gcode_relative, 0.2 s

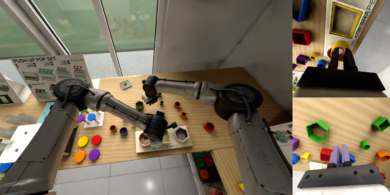R 554 11 70, 0 0 -100, 65 -76 0, 8. L 331 -19 91, 0 0 -100, -96 -27 0, 16. Base. Camera 229 7 627, 54 5 -84, 10 -100 0

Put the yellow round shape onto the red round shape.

T1 G91 G1 X0.0 Y0.0 Z0.0 A0.0 B0.0 C0.0 S9.0
T2 G91 G1 X0.0 Y0.0 Z0.0 A0.0 B0.0 C0.0 S19.4
M100 (base) 0.0 0.0 1.2
